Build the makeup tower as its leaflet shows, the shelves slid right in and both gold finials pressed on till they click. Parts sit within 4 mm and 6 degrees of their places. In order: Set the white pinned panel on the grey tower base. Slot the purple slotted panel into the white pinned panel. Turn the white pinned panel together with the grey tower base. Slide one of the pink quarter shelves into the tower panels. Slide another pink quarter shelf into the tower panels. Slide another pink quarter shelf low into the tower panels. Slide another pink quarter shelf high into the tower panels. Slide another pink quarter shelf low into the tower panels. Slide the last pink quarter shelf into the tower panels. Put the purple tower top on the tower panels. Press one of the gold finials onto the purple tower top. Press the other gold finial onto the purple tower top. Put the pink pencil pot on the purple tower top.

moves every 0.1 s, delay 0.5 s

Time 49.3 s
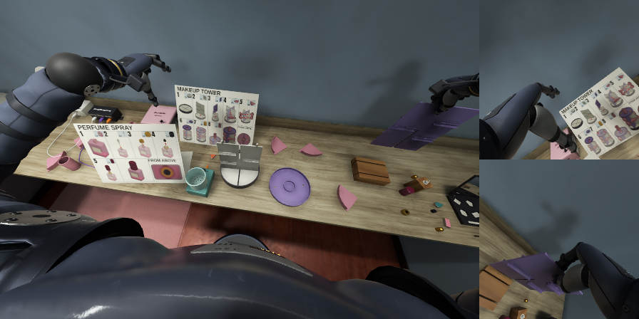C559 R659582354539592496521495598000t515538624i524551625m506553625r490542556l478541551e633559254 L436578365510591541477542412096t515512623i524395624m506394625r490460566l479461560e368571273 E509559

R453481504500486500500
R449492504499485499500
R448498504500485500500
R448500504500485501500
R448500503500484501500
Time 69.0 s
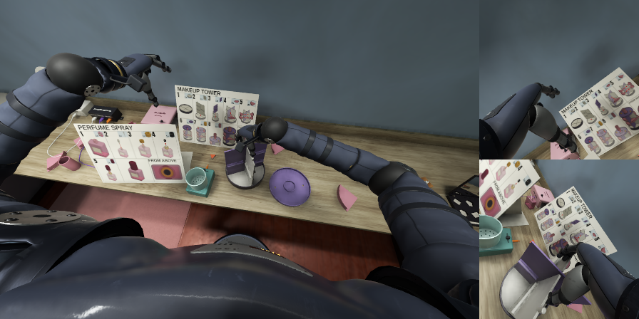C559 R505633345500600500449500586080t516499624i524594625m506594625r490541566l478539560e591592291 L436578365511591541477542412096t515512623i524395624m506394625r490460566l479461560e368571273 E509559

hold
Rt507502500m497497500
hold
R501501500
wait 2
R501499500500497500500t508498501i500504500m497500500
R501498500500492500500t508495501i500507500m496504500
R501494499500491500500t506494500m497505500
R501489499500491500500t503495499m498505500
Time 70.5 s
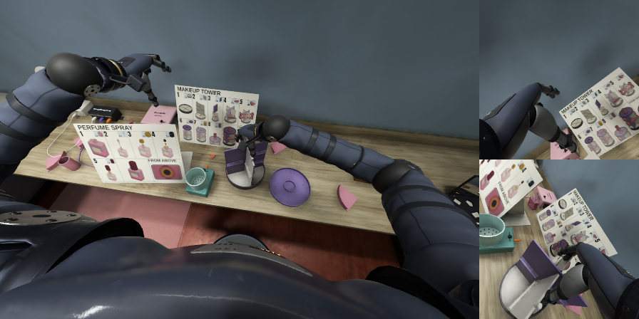C559 R505630345500600500440500580091t522494625i524601625m503599625r490541566l478539560e593588291 L436578365510591541477542412096t515512623i524395624m506394625r490460566l479461560e368571273 E509559

R500480500
R500489500
hold
hold
hold
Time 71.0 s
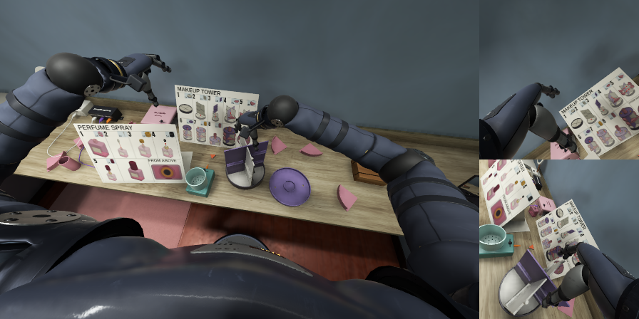C559 R505615345500600500439500579093t516493624i524601625m506601625r490541566l478539560e594582295 L436578365511591541477542412096t515512623i524395624m506394625r490460566l479461560e368571273 E509559

B500500506
B500500516
B500500528
L498500499 B500500539
R498500500 L497500499 B500500549
B500500557
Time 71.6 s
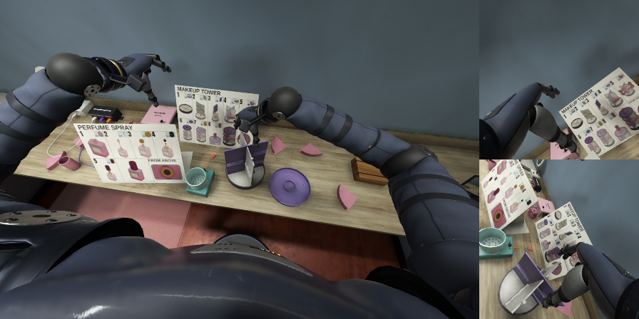C559 R505612345500600500439500579093t515493624i524601625m506601625r490541566l478539560e593580296 L436578365510591541477542412096t515512623i524395624m506394625r490460566l479461560e368571273 E509559

B500500564
R499499499500499500500 B500500570
L499500499500499500500 B500500574
B500500576
R500500500 B500500577
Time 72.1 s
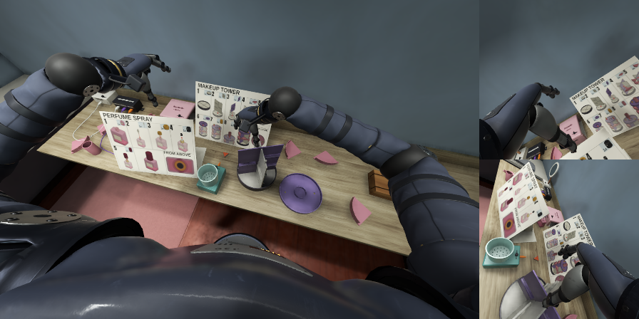C559 R505612345500600500439500579093t515493624i524601625m506601625r490541566l478539560e593580296 L436578365510591541477542412096t515512623i524395624m506394625r490460566l479461560e368570273 E509559

B500500577
B500500575
B500500570
B500500563
L501500500 B500500556
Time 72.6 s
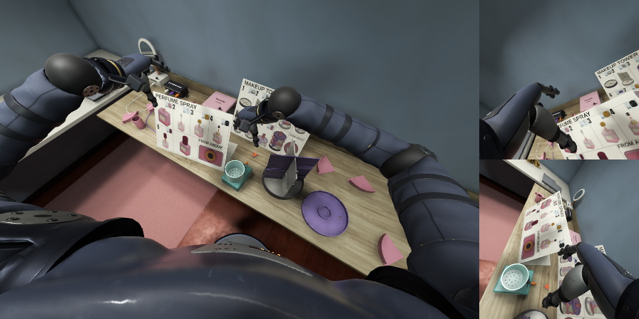C559 R505612345500600500438500578093t515493624i524601625m506601625r490541566l478539560e593580296 L436578365510591541478542412096t515512623i524395624m506394625r490460566l479461560e368570273 E509559

B500500548
L502499500 B500500538
R502500500 L502499500 B500500527
B500500516
R502500499500501500500 L502500501500501500500
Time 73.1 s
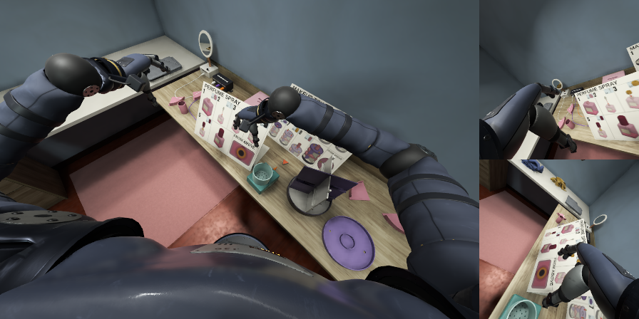C559 R505612345500600500438500579093t515493624i524601625m506601625r490541566l478539560e594580296 L436578365510591541478542412096t515512623i524395624m506394625r490460566l479461560e368570273 E509559

R502500499
hold
hold
hold
R512500498503500500500t500502500i500497500m500499500
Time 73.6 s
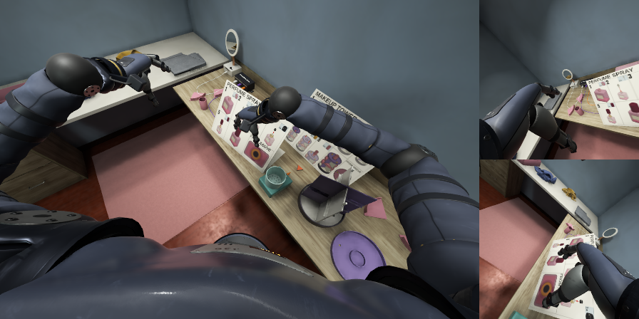C559 R505612345500600500439500579093t515493624i524601625m506601625r490541566l478539560e594580296 L436578365511591541478542412096t515512623i524395624m506394625r490460566l479461560e368570273 E509559

R526500496506500500500t500510500i500489500m500490500
R539500494509499500500t500512500i500487500m500488500
R547500493511499500500t499511500i500488500m500488500
R551500492512499500500t499511500i500488500m500488500
R551501491512499500500t500512500i500488500m500488500
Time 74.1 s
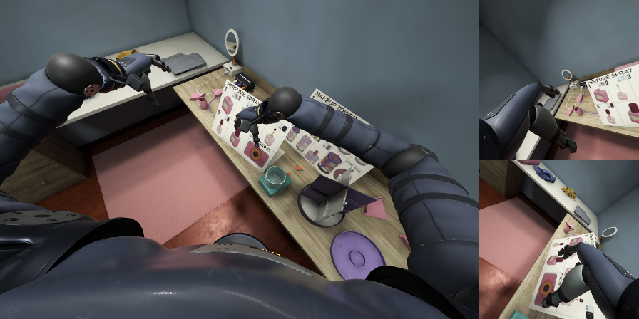C559 R507612344500600501439499579092t515493624i524600625m506600625r490541566l478539560e596580294 L436578365511591541477542412096t515512623i524395624m506394625r490460566l479461560e368570273 E509559

R551501491511499499500t500511500i500488500m500488500
R551501491510499499500t500510500i500488500m500488500e535483451
R551500491508499498500t500509500i500493500m500489500
R551500490506499498500t500510500i500495500m500495500
R551501488504500497500t500500499i500499500
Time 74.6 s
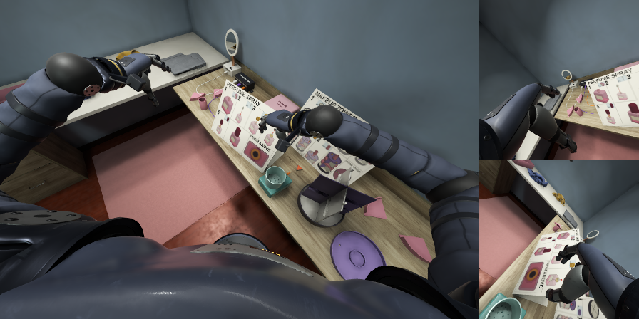C559 R532612342500598522438483576055t515511625i524580625m506582625r490541566l478539560e617580274 L436578365511591541477542412096t515512623i524395624m506394625r490460566l479461560e368570273 E509559

R551501488503500496500t500504499i499495500m500496499l501501499
R550500488501500496500t500503500i500498500m500498500l501500500
R550500487499500495500t501507499i500498499m500497499l500500499
R549500486499500495500t501513497i499495498m500495498r500500497l500500498
R549500486498500495500t500500501i500501500m501500500r500500501l500501500
